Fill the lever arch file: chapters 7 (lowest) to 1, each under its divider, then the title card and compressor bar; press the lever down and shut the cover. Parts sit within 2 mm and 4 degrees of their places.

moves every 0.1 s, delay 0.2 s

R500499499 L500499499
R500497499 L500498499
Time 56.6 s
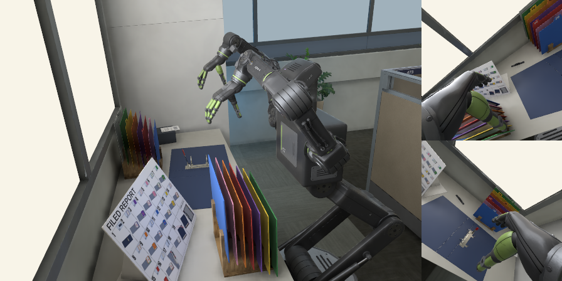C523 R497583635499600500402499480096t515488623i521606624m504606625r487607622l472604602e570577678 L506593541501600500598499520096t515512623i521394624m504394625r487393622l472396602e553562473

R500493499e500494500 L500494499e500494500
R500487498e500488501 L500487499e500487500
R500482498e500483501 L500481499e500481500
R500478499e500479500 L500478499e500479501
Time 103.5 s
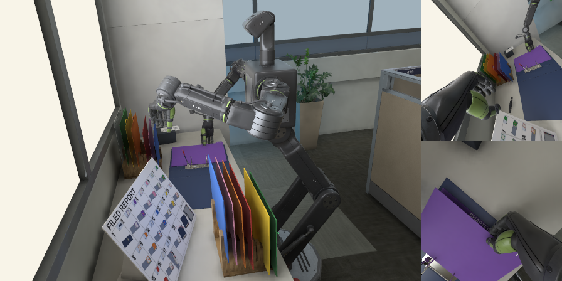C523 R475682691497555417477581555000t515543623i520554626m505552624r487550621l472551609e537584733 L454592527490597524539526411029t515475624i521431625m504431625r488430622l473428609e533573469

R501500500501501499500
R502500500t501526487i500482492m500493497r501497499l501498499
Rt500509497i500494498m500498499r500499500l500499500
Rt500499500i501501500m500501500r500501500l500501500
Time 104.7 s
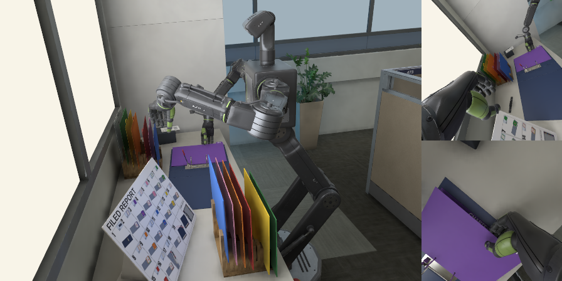C523 R476681692497556417478580556012t515533624i521561626m504559624r488560622l472563609e537583733 L454592527490597524539526412029t515475624i521431625m504431625r488430622l473428609e533573469

R503479524505499501500m499505502
R499472506504497502500m500498500
R492465491505494505500m500496500r500499500
R485462483506491508500
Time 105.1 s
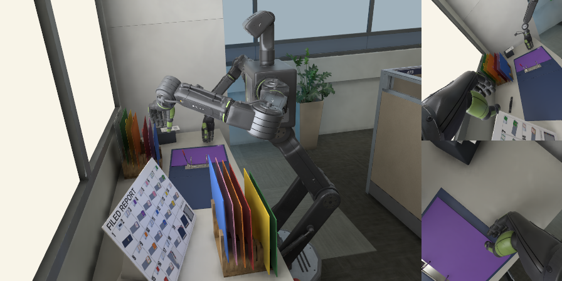C523 R477674700498561421477576560014t515533624i521560625m503565626r488562621l473563609e541576734 L454592527490597524539526411029t515475624i521431625m504431625r488430622l473428609e533573469

R478463474507487510500m500498500
R474466467507484512500
R471468462507482514500
R470468460508482515500
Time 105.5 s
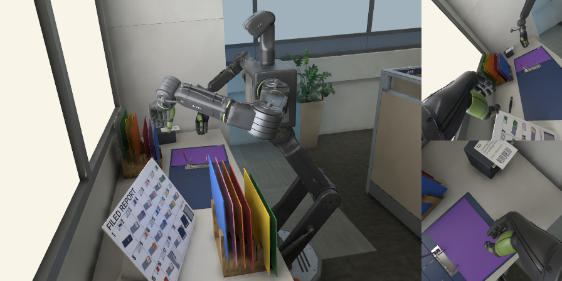C523 R468659690502569428455565562012t515533624i521560625m504561626r488561621l473563609e542574734 L454592527490597524539526411029t515475624i521431625m504431625r488430622l473428609e533573469

R470468459509482515500
R471467457509482515500
R473467455510483515500e467521492
R474467453510483515500
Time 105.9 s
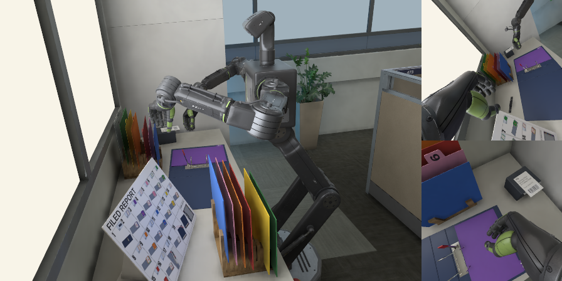C523 R453644671504581441425541551012t515533624i521560625m504561626r488561621l473563609e533583733 L454592527490597524539526411029t515475624i521431625m504431625r488430622l473428609e533573469

R474467452511483516500
R475468453511484516500
R476468452511484516500
R476468453511484515500
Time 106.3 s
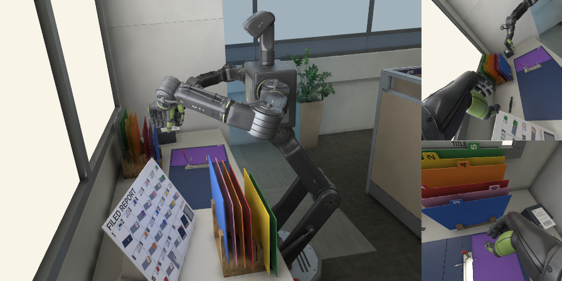C523 R441630651497590456407514535012t515533624i521560625m504561626r488561621l473563609e515591726 L454592527490597524539526411029t515475624i521431625m504431625r488430622l473428609e533574469

R478470454511484515500
R481471456511484516500
R484474457512484516500e465496469
R486476459512484516500
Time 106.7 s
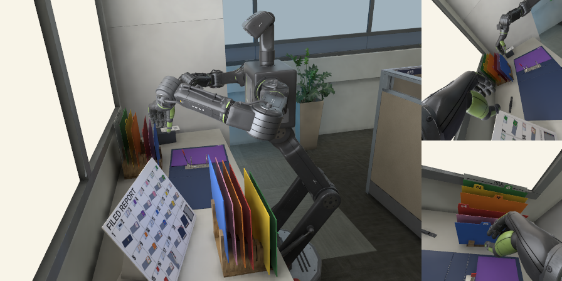C523 R432619634487594469402491515012t515533624i521560625m504561626r488561621l473563609e496595713 L454592527490597524539526411029t515475624i521431625m504431625r488430622l473428609e533574469

R487476459512484516500
R488478461511485515500
R490480466510486513500
R492483472509488512500
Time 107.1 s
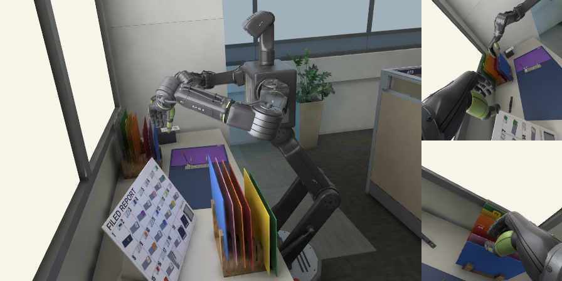C523 R425610617471594482406469488012t515533624i521560625m504561626r488561621l473563609e483592700 L454592527490597524539526412029t515475624i521431625m504431625r488430622l473428609e533574469

R494488481506492509500
R497492488503495506500
R499496495
hold
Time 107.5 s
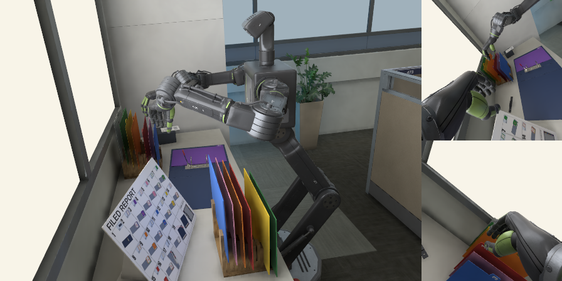C523 R421604608461591488413459472012t515533624i521560625m504561626r488561621l473563609e479590694 L454592526490597524539526412029t515475624i521431625m504431625r488430622l473428609e533574469

R501499501500500500500
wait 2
B499503500
B496508499
B493514497
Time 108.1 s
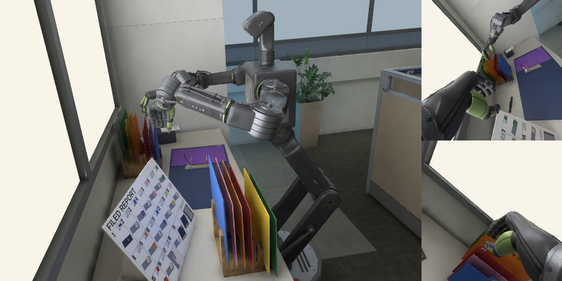C523 R421604607461591488413459472012t515533624i521560625m504561626r488561621l473563609e478590693 L454592526490597524539526411029t515475624i521431625m504431625r488430622l473428609e533574468

B490520496
B487526496
B484531496
B482536495
